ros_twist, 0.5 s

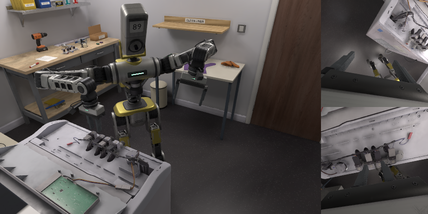R 419 -295 143, -1 0 -100, -79 -62 1, 36. L 503 127 238, 7 -28 -96, -53 -82 20, 110. Base. Camera 1273 -297 726, -80 30 -52, 36 93 -2

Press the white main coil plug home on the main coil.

finished: true
